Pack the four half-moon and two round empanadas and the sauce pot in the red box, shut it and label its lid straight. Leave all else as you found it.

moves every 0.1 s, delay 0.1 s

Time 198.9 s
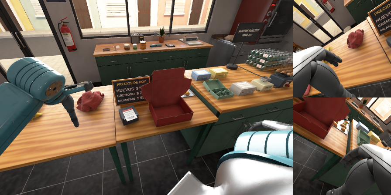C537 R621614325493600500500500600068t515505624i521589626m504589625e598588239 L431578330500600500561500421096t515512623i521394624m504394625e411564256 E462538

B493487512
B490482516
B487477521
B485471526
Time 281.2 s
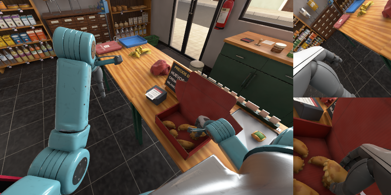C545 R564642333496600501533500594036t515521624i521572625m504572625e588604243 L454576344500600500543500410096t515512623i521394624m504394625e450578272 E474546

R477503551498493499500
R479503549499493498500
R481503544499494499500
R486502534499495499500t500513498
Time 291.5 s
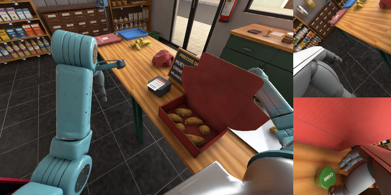C545 R593624371506597525403500523050t515514625i521579625m504580625e610582287 L456575337500600500543500410096t515512623i521394624m504394625e452580269 E474546

R499513501t500491500i500509500m500509500
R499517500t500491500i500510500m500509500
R500518500
R500517500
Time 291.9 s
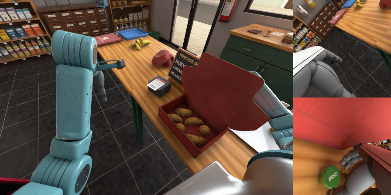C545 R593630371506597525403500523066t515506625i521588625m504588626e608583287 L456575337500600500543500410096t515512623i521394624m504394625e452581269 E474546

R500516500
R500514500
R500510500
R500506500
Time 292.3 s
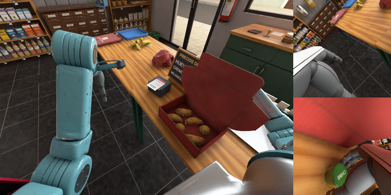C545 R593636371506597525403500523069t515505625i521589625m504589625e606585287 L456575337500600500543500410096t515512623i521394624m504394625e452581269 E474546

hold
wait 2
Rt500503500i500495500m500495500
hold
Rt500504500i500495500m500495500
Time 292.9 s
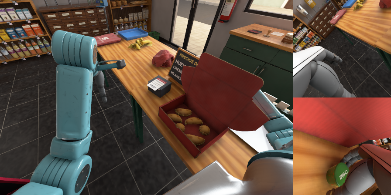C545 R593637371506597525403500523068t515505625i521588625m504588625e606586287 L456575337500600500543500410096t515512623i521394624m504394625e452581269 E474546

Rt500503500i500495500m500495500
Rt500503500i500495500m500495500
Rt500503500i500495500m500495500
Rt500504500i500495500m500495500
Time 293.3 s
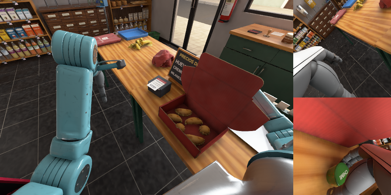C545 R593637371506597525403500523057t515509625i521581625m504581626e606586287 L456575337500600500543500410096t515512623i521394624m504394625e452581269 E474546

Ri500495500m500495500
Rt500504500i500495500m500495500
Rt500504500i500495500m500495500
Rt500504500i500495500m500494500
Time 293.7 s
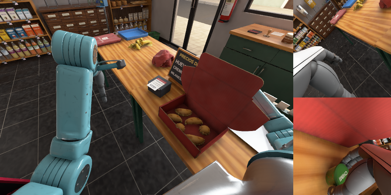C545 R593637371506597525403500523047t515513625i521575625m504575626e606586287 L456575337500600500543500410096t515512623i521394624m504394625e452581269 E474546

Rt500502500i500499500m500499500
Rt500506499i500498499m500499499
Rt500511499i500495499m500498499
Rt500511499i500494499m500497499
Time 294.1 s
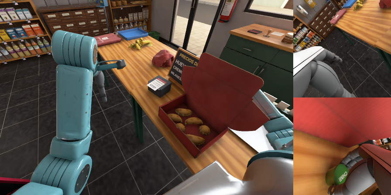C545 R593637371506597525403500523043t515515625i521574625m504573626e606586287 L456575337500600500543500410096t515512623i521394624m504394625e452581269 E474546

Rt500512499i500492499m500495499
Rm500494499
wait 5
R500498500 L501498500
R500492500e499493500 L501492499e500492499
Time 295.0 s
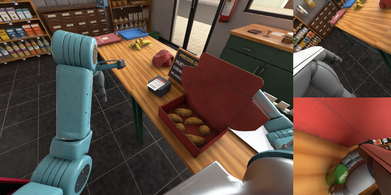C545 R593637371506597525403500523041t515516625i522572625m504572626e606586287 L456575337500600500543500410096t515512623i521394624m504394625e452581269 E474546

R500484500e499485500 L500484499e500483497
R500477500e499479500 L500477499e501477497
R500473500e500478500 L500474500e502474499
R500474500e500478500 L500475500e501475499
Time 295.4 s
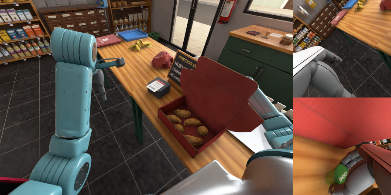C545 R592636373506596526403500523041t515516625i522572625m504572626e605586289 L456574339500600500543500410096t515512623i521394624m504394625e451580270 E474546

R500478500e500479500 L500478500e501477497
R499481500e499480500 L499481500e501479496
R499480500e499480500 L500481500e501479497
R500480500e499480500 L500480500e500479497
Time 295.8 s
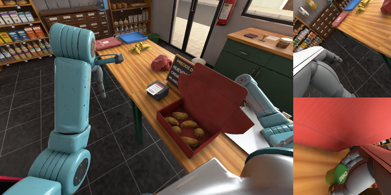C545 R591635375506597525403500523041t515516625i522572625m504572626e604585291 L455573341500600500543500410096t515512623i521394624m504394625e451578272 E474546

R501480500e499480500 L500480501e500479497
R500481500t501511498e499480500 L500481501e501479497
R500484500e498481501 L500485500e501481496
R500490500e497484501 L500491500e500487495
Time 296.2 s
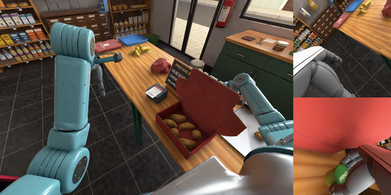C545 R590635377506597525403500523041t515516625i522572625m504572626e603586293 L454574343500600500543500410096t515512623i521394624m504394625e450577273 E474546

hold
hold
hold
R500499500
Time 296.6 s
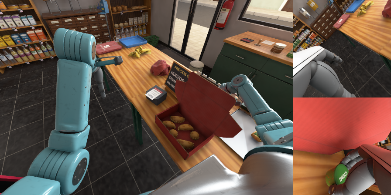C545 R590638377506597525403500523041t515516624i522572625m504572626e601586294 L454576344500600500543500410096t515512623i521394624m504394625e450579272 E474546

hold
R502499497
R505499492500501501500
R510498483
